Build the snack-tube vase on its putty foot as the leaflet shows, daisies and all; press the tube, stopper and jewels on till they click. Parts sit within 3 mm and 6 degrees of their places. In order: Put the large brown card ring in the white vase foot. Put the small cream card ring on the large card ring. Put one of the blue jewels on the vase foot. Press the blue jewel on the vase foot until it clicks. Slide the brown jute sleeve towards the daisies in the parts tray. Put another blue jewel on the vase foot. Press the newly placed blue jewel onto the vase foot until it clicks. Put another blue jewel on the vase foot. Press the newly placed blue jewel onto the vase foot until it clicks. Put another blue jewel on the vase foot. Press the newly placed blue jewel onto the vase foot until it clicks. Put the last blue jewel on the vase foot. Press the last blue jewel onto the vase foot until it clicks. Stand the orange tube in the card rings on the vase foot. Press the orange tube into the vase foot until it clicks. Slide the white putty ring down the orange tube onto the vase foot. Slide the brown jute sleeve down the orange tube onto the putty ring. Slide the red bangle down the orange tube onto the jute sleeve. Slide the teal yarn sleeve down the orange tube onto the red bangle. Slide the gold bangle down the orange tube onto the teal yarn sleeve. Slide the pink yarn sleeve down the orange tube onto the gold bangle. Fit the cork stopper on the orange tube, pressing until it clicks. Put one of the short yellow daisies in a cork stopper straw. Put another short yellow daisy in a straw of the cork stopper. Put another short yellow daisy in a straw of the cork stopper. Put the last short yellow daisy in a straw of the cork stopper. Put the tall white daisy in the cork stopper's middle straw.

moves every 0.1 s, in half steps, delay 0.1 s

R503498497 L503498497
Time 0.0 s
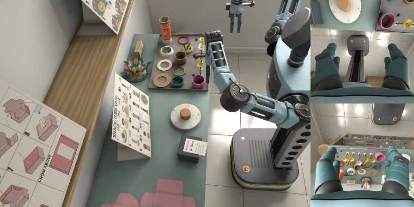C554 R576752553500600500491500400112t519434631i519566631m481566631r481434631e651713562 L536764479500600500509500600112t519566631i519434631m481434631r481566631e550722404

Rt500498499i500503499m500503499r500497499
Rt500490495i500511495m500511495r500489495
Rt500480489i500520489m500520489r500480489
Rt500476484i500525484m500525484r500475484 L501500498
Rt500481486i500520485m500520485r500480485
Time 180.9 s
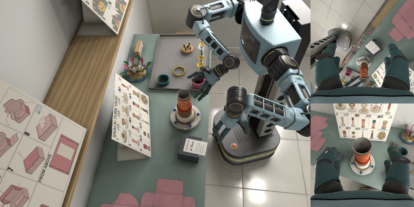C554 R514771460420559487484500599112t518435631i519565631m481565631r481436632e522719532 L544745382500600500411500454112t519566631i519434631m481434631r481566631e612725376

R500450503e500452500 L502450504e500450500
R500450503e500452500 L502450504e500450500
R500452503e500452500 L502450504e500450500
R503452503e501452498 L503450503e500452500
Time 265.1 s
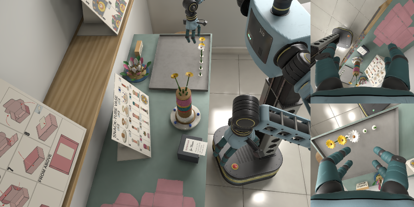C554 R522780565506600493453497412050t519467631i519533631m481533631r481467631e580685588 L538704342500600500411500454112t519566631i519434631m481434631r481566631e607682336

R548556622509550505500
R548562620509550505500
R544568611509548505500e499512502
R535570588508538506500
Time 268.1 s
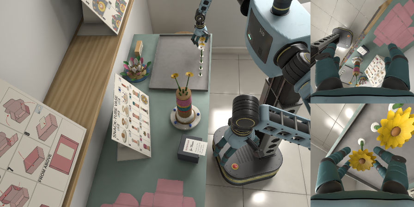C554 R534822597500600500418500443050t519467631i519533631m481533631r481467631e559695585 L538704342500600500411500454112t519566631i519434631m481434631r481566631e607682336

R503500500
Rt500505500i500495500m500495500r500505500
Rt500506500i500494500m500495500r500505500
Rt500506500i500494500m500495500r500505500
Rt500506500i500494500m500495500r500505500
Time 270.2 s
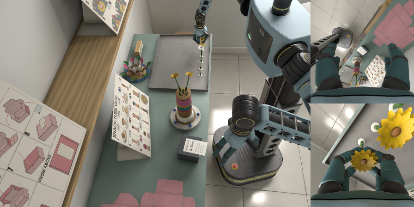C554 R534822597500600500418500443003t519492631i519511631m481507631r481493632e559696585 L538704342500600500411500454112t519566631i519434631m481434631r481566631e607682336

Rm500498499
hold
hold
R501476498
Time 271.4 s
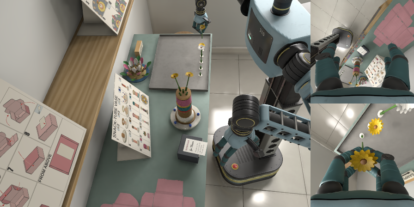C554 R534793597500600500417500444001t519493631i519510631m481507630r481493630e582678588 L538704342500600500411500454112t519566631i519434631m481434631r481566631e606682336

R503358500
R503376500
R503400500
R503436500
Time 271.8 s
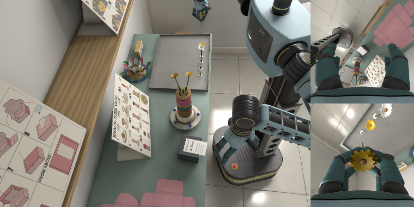C554 R534769597500600500417500444001t519493631i519510631m481507630r481493630e595670584 L538704342500600500411500454112t519566631i519434631m481434631r481566631e606682336

hold
hold
hold
hold
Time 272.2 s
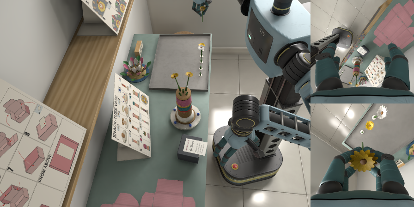C554 R534762597500600500417500444001t519493631i519510631m481507630r481493630e598667583 L538704342500600500411500454112t519566631i519434631m481434631r481566631e607682336

hold
B501504500
B505515500
B510529500
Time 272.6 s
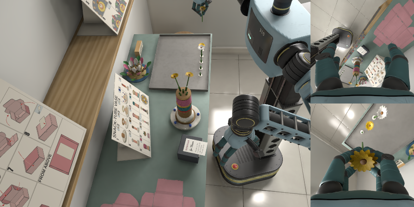C554 R534762597500600500417500444001t519493631i519510631m481507630r481493630e598667582 L538703342500600500411500454112t519566631i519434631m481434631r481566631e606682335

B513540500
B515546500
B515545500
B512536500
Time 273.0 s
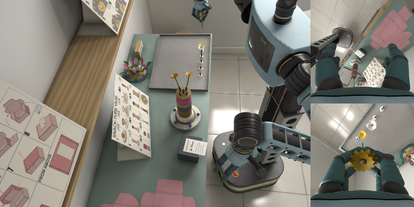C554 R532761577500600500417500444001t519493631i519510631m481507630r481493630e596667560 L536704321500600500411500454112t519566631i519434631m481434631r481566631e604682313

R501504511 B507523500
hold
hold
hold
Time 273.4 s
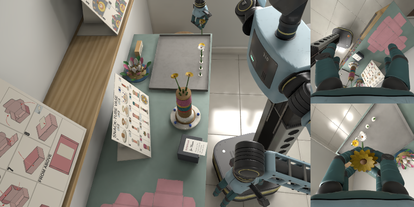C554 R531761568500600500417500444001t519493631i519510631m481507630r481493630e595667555 L535704313500600500411500454112t519566631i519434631m481434631r481566631e603682307

hold
hold
hold
hold
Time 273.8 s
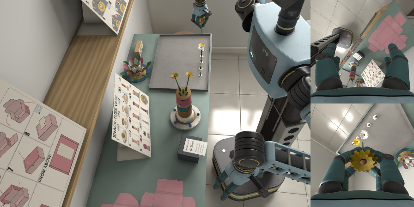C554 R531762570500600499417500444001t519493631i519510631m481507630r481493630e595667555 L535703315500600500411500454112t519566631i519434631m481434631r481566631e603682308

hold
hold
hold
hold
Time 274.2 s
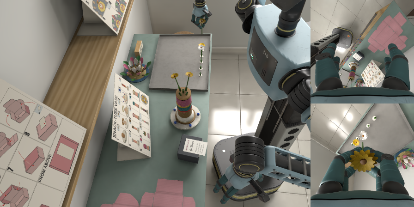C554 R531761569500600500417500444001t519493631i519510631m481507630r481493630e595667555 L535704314500600500411500454112t519566631i519434631m481434631r481566631e603682307

hold
hold
R501470496500498500500
R501438493500496500500
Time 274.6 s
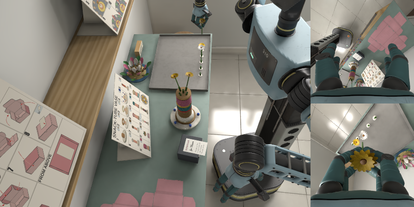C554 R531761569500600500417500444001t519493631i519510631m481507630r481493630e595667555 L535704314500600500411500454112t519566631i519434631m481434631r481566631e603682307

R495408478501486498500
R490394460501476498500e526480482
R482398432503460497500e516484487
R474412410504446495500e498492496
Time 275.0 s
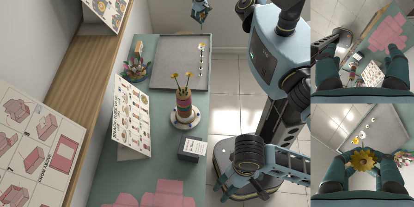C554 R530749566500600500421500438001t519493631i519510631m481507630r481493630e599664552 L535704314500600500411500454112t519566631i519434631m481434631r481566631e603682307

R466434392504436493500e479500509
R462454381502428491500
R459472376502424491500
R459482373502422491500
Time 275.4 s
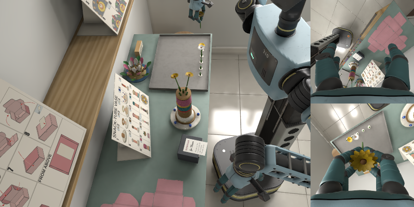C554 R525736549503600503446505416001t519493631i519510631m481507630r481493630e597663552 L535704314500600500411500454112t519566631i519434631m481434631r481566631e603682307

R461488370501422490500
R461490370500422487500
R461492370500422487500
R460492368499422489500
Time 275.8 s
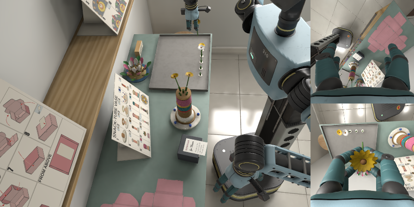C554 R518734528507599507489508401001t519493631i519510631m481507630r481493630e582667557 L535704314500600500411500454112t519566631i519434631m481434631r481566631e603682307

R460492368498422487500
R460492368496424486500
R458492370496424486500e332620438
R460492368496424486500e341590415
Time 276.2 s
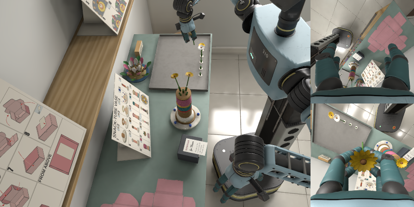C554 R511732506511599511534507406001t519493631i519510631m481507630r481493630e555685557 L535704314500600500411500454112t519566631i519434631m481434631r481566631e603682307

R461490367496422486500e355544402
R463490368496422486500e371506398
R463490368495424485500e385482391
R463492371494424482500e399466387
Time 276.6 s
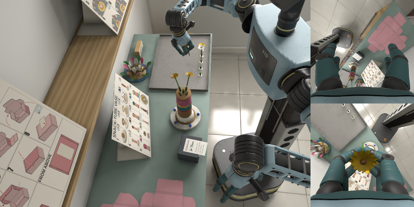C554 R504731484515598514571499430001t519493631i519510631m481507630r481493630e530696542 L535704314500600500411500454112t519566631i519434631m481434631r481566631e604682307

R462498373494424482500e413454384
R460508374491424482500e428450384
R462528378490428484500e442452383
R464550388490434484500e457462387 Le500494500
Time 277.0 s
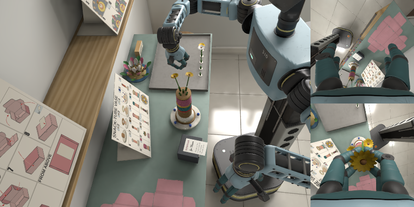C554 R497731462519596519594488468001t519493631i519510631m481507630r481493630e514690523 L535704314500600500411500454112t519566631i519434631m481434631r481566631e603682307

R470578409492446488500e470488403
R476598432492460491500
R487598460493474496500
R494586482
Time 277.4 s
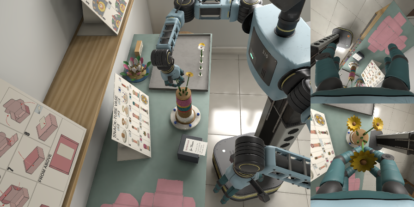C554 R491742445521595522598478501001t519493631i519510631m481507630r481493630e508686505 L535704313500600500411500454112t519566631i519434631m481434631r481566631e604682307

R498558496
R500530503
hold
hold
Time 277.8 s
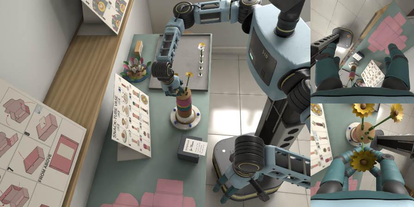C554 R490753443521595521597477507001t519493631i519510631m481507630r481493630e507691502 L535704314500600500411500454112t519566631i519434631m481434631r481566631e604682307

hold
hold
hold
hold
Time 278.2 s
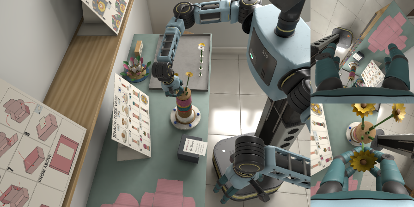C554 R490753442520596521597478507001t519493631i519510631m481507630r481493630e508691502 L535704313500600500411500454112t519566631i519434631m481434631r481566631e604682307

R502498507
hold
hold
hold
R502506510498500499500
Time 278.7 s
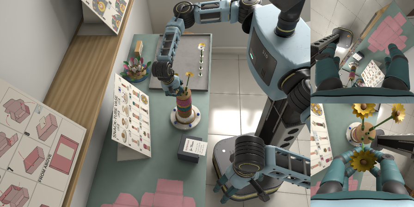C554 R490753443520596521597478507001t519493631i519510631m481507630r481493630e508691503 L535704314500600500411500454112t519566631i519434631m481434631r481566631e604682307

R503514515497500497500
R504520517
R505520515496502499500
R505520512
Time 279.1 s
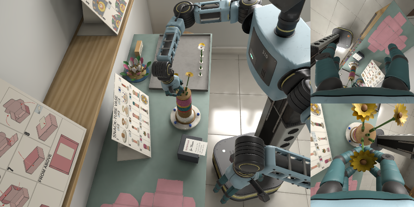C554 R491755445521596520597477507001t519493631i519510631m481507630r481493630e508692504 L535704314500600500411500454112t519566631i519434631m481434631r481566631e604682307

R506520508
R506524508
R509528508
R508528509
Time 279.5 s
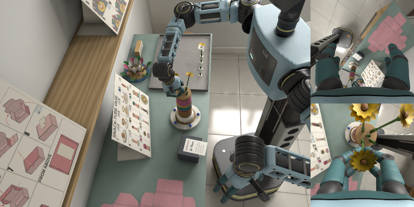C554 R491759446522596518597477506001t519493631i519510631m481507630r481493630e508694506 L535704314500600500411500454112t519566631i519434631m481434631r481566631e604682307

R508526509
hold
R503508505
hold
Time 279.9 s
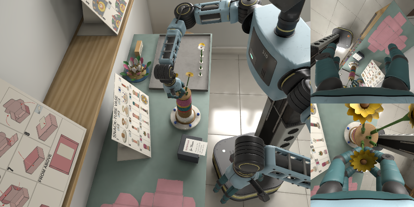C554 R492763447522596518597477507001t519493631i519510631m481507630r481493630e509696507 L535704314500600500411500454112t519566631i519434631m481434631r481566631e604682307

hold
R503500503i500496499m500499500
Rt500501500i500499500r500501500
Rt500499500i500501500m500501500r500499500
Rt500496500i500503500m500503500r500496500
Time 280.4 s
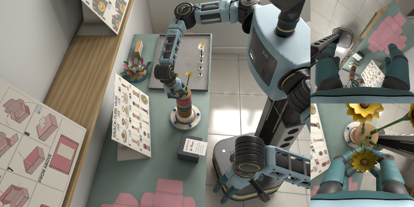C554 R492763447522596518597477507002t519493632i519511632m481507631r481493630e509696507 L535704314500600500411500454112t519566631i519434631m481434631r481566631e604682307

Rt500495500i500505500m500506500r500494500
Rt500482499i500516499m500516500r500483500
Rt500477499i500522499m500523500r500477500
Ri500517499r500481500
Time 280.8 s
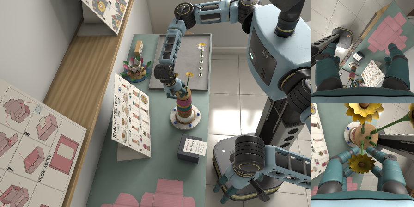C554 R492763447522596518597477507022t519481632i519519632m481516631r481483631e509696507 L535704314500600500411500454112t519566631i519434631m481434631r481566631e604682307

Rt500490500
Rr500495500
hold
hold
R495472496
